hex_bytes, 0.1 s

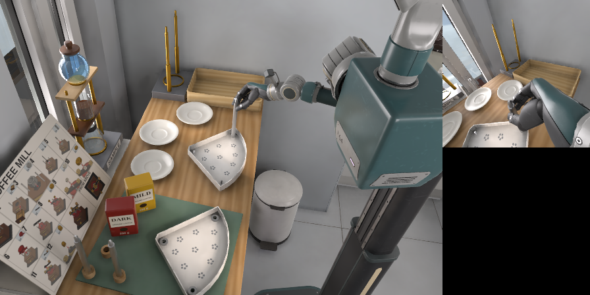R 99 830 1110, -71 68 -20, -28 0 96, 12, tips 15 27 124, 21 55 126, 4 53 126, -13 51 122, -28 53 110. Base. Camera 993, 4 69 73, 100 -5 0

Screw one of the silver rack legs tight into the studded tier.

8027FC7FF800800800FFF8198AF79A7F479B7C480C7D57E8800800800800800800800800800
